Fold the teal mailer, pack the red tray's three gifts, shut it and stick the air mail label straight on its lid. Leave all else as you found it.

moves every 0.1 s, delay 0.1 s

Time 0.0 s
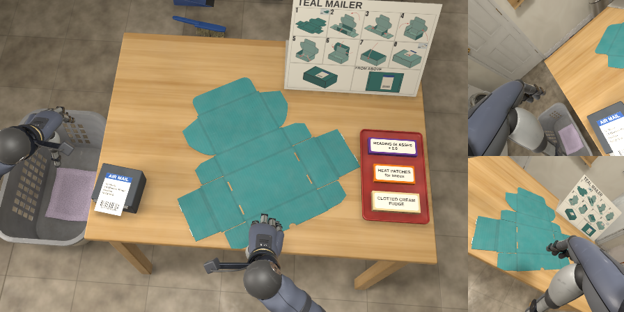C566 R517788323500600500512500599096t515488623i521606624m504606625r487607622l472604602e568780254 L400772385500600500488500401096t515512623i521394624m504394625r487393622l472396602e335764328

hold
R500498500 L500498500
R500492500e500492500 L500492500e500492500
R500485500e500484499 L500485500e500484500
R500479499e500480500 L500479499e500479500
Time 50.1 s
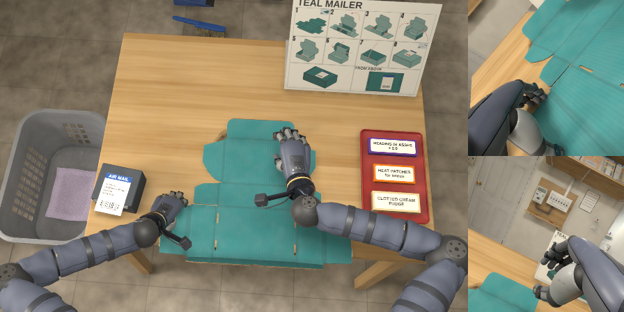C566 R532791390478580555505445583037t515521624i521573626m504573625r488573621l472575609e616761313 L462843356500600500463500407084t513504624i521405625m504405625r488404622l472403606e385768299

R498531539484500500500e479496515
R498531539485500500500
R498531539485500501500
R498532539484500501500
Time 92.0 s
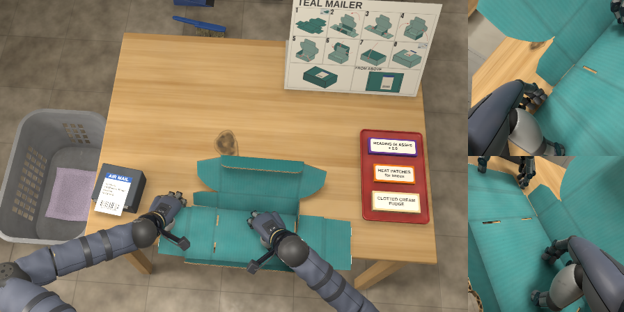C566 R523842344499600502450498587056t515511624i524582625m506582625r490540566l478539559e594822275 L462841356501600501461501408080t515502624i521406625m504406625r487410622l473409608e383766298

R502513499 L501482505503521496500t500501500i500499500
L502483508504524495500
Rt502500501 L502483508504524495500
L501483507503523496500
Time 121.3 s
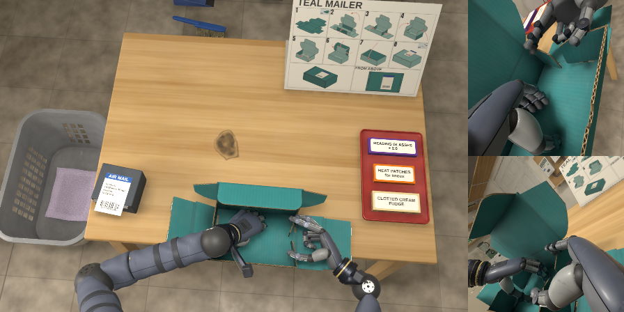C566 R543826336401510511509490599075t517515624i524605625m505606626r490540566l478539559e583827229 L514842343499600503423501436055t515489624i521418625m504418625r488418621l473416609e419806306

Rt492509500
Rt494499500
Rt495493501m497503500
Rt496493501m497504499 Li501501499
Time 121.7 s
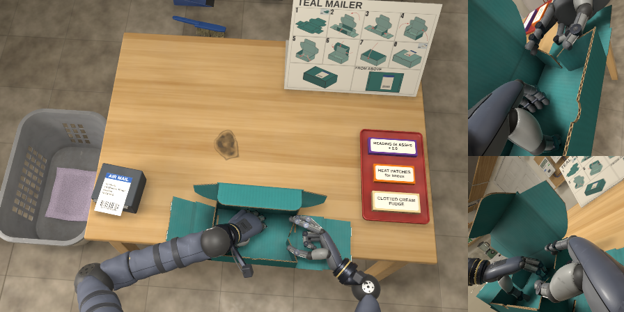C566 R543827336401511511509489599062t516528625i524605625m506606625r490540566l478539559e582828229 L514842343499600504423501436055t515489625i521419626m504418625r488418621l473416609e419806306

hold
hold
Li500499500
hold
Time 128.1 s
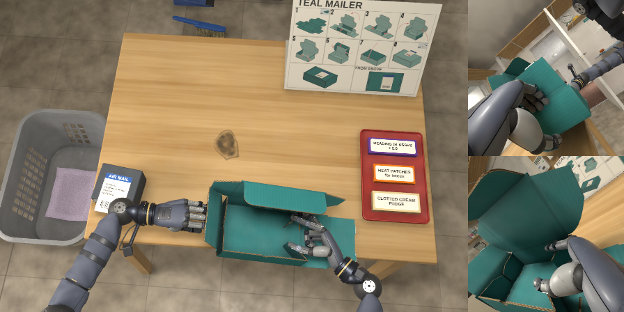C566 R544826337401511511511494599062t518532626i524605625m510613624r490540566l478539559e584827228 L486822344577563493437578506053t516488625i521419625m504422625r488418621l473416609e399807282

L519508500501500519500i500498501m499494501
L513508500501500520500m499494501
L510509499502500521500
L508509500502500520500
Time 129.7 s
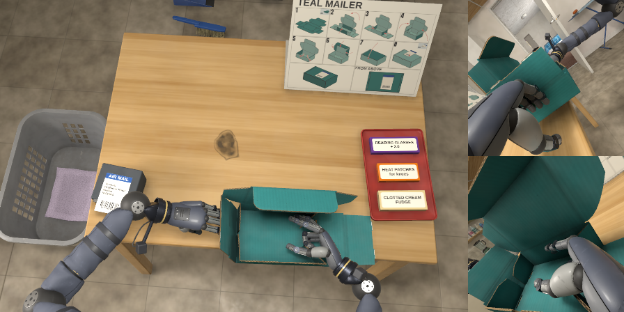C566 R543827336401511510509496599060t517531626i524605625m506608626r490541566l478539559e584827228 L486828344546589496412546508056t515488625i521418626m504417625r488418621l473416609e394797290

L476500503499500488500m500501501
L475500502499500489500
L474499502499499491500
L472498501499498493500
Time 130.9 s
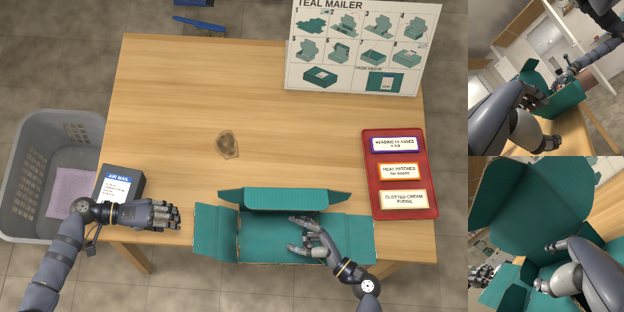C566 R543827336401511510509496599060t517531626i524605625m505609626r490541566l478539559e585827228 L459825345570572497428570504055t515488625i521418626m504418625r488418621l473416609e387796278

hold
L501499500
hold
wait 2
R496501501 L492486500t500502500i500498500m500498500r500498500l500498500
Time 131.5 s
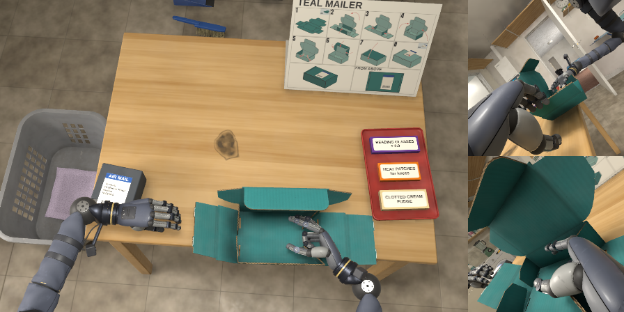C566 R543827336401511510509496599060t517531626i524605625m505609626r490541566l478539559e585827228 L459825345570572496428570504055t515488625i521418626m504418625r488418621l473416609e387796278

R491501501 L483472501
R487501501 L481468500500499500500
R484501501 L487471500500496500500
R482500501 L507481501499488502500e486482485
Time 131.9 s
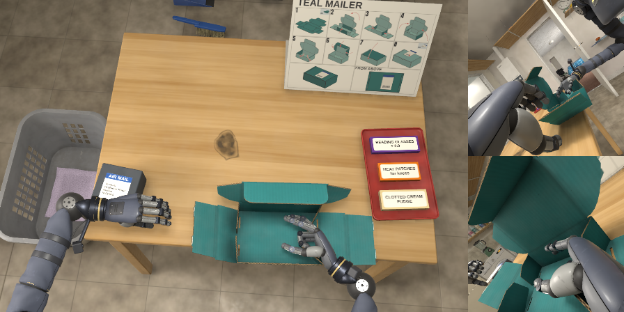C566 R539828337401511510509497600060t516531626i524605625m504609625r490541566l478539559e583828229 L453814346570572498428570503058t515490625i521416626m504416625r488416621l472414609e384791276

R482500501e497500501 L529491501499479503500e487483479
R482499501e503499501 L540497500499474503500e489486478
R484500501e502500502 L542499500499473503500e492487485
R488500500 L534502501500478502500e495491494
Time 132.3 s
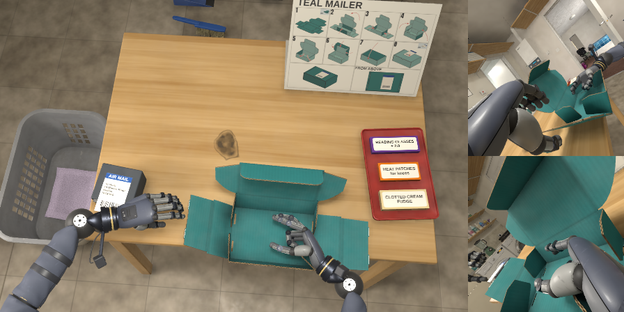C566 R531828337401511509509497600060t516531626i524605625m504609625r490541566l478539559e582828229 L465810347564575517428566478058t515490625i521416626m504416625r488416621l472414609e378784269

R493500501 L525504501501484501500
R495500501 L521506502500486501500
R495500500 L520505501500487501500
R497500500 L513501500501492500500
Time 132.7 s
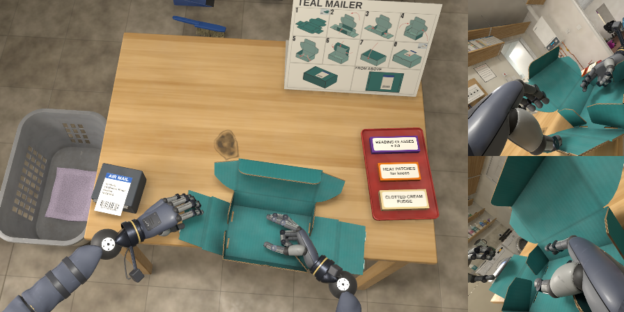C566 R527828338401511509509497600060t516531626i524605625m504609625r490541566l478539559e581828230 L476812348555577532434564461058t515490625i521416626m504416625r488416621l472414609e376780269

hold
L500501500500499500500
hold
hold
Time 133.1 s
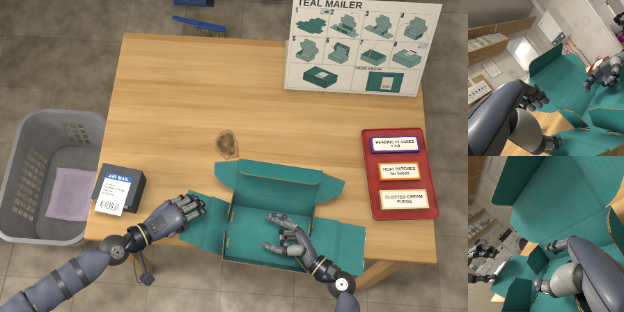C566 R527828338401511509509497600060t516531626i524605625m504609625r490541566l478539559e581828230 L478812348554577535436564458058t515490625i521416626m504416625r488416621l472414609e376776273

hold
hold
R500500499
R501499498
hold
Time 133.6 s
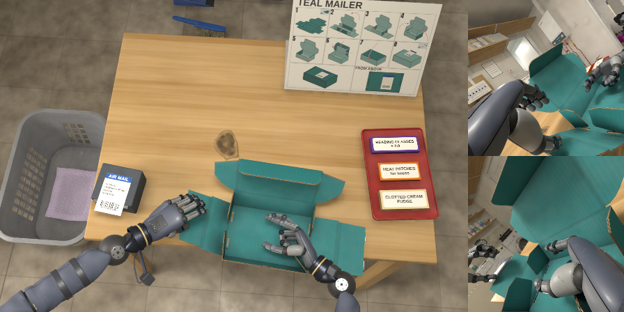C566 R527828337401511509509497600060t516531626i524605625m504609625r490541566l478539559e581828230 L478812348554577535436564458058t515490625i521416626m504416625r488416621l472414609e376776273

hold
hold
R500496500t499476499i500486501m503480500 Lt500499500i500499500r500502500l500502500
R500492500t499465499i500496501m503488500 Lt500490499i500503499m500503499
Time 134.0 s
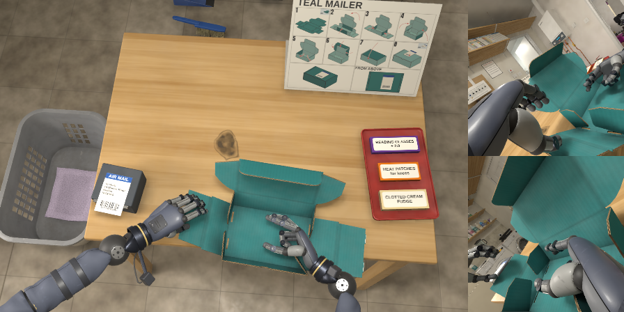C566 R527827337401511509509497600061t516531626i524604625m504609626r490541566l478539559e581828230 L478812348554577535436564458058t515490625i521416626m504416625r488416621l472414609e376776273

R500490500t499461497i500503499m502499499 Lt500498500i500502500m500502500
R500489500 Lt500491499i500504499m500504499
R500489500 Lt500504500i501500500m500500501
R500490500m500503500
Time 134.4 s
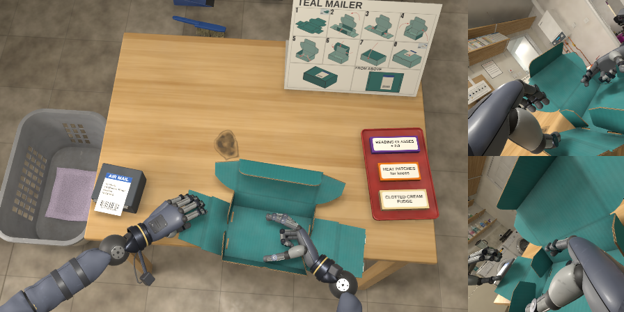C566 R527823337401511509509497600096t515491624i524604625m506603625r490541566l478539559e583828230 L478812348554577535436564458049t515483624i521419625m504419625r488418621l472416609e376776273

R500490500 Li500499500m500499500
R500489500
R500490500
R500490500
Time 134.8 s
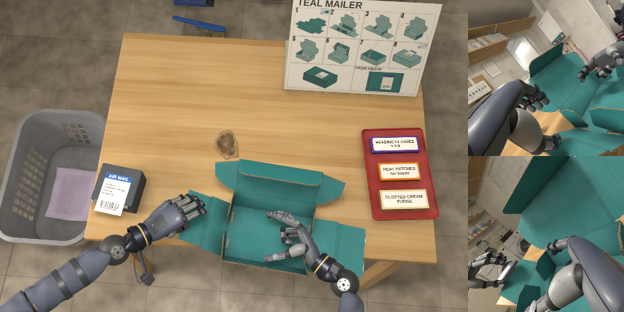C566 R527818337401511509509497600096t515489623i524605625m507605625r490541566l478539559e584828230 L478812348554577535436564458054t515488624i521419625m504418625r488418621l472416609e376776273

R500490500
R500491500
R500494500 Le501505497
Le502510494
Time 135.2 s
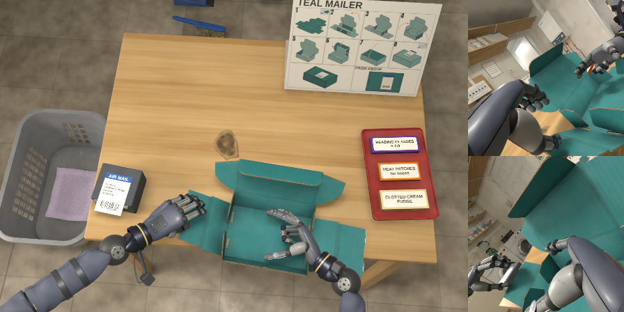C566 R527814337401511509509497600096t515489623i524605625m507605625r490541566l478539559e585828231 L478812348554577536436564458054t515488624i521419625m504418625r488418621l472416609e376776273

Le504513493
L501499500e505516492
Le507520490
Le509524488
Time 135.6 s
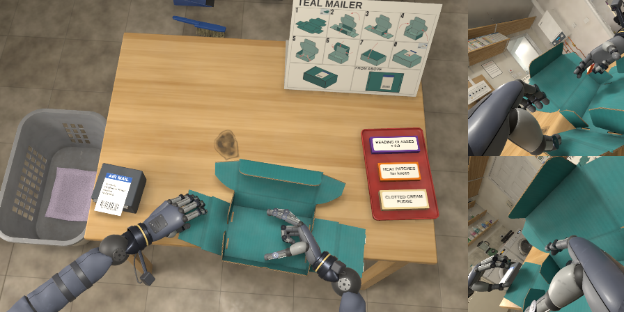C566 R527814337401511509509497600096t515489623i524605625m506605625r490541566l478539559e585827231 L478812348554577535436564458054t515488624i521419625m504418625r488418621l472416609e377781270

Le512527487
Le515530486
Le519532485
R501499500 L508502499498500503500e518526496
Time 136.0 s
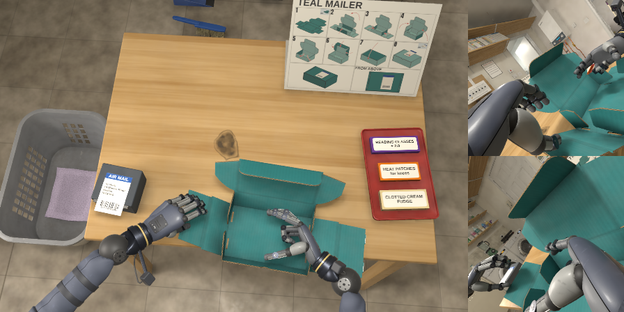C566 R527814337401511509509497600096t515489623i524605625m506605625r490541566l478539559e585828231 L478812348554577535436564458054t515488624i521419625m504418625r488418621l472416609e382793264

R503497500 L524504498495500507500e518521515
R504496501499500500500 L535503499493500510500e525525528
R505496502 L538503501493499512500
R509496503499501499500 L546505500491498515500
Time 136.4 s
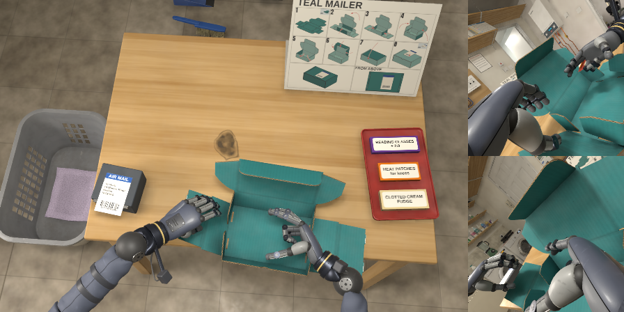C566 R528813338401511509509498600096t515489623i524605625m506605625r490541566l478539559e586827232 L489814347545585529429553453054t515488624i521419625m504418625r488418621l472416609e392805268

R514497503498501499500 L555508499489498517500
R518500502498501500500 L552517499490498517500
R520503501498502500500 L544530498490499516500
R519503500497502500500 L540541496490500516500
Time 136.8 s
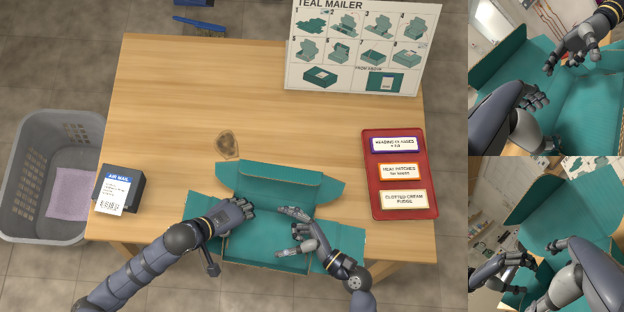C566 R535813339401512511511501599096t515489623i524605625m506605625r490541566l478539559e589826232 L510821346522596516421527445054t515488624i521419625m504418625r488418621l472416609e416816288

R519503500497502501500 L538547496490500516500
R520504501497502501500 L528541497493500512500
R521505501497502501500 L516530498497500507500
R520504500498502501500 L506521499499499503500
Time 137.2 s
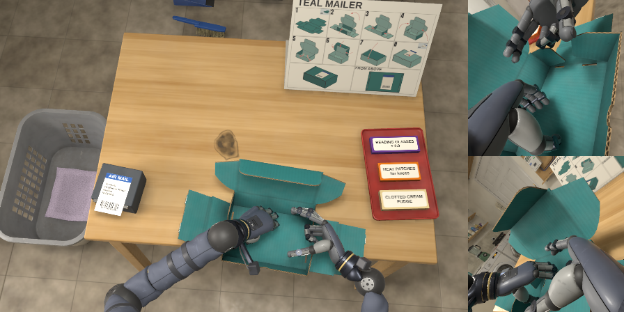C566 R544814339402511514514505599096t515489623i524605625m507605625r490541566l478539559e593825230 L523839344501600504418503443054t515488624i521419625m504418625r488418621l472416609e435820296

R520504500498502501500 L501516499
R521505500497502501500 L499511499500500500500
R521506501497502501500
R513504502498501500500
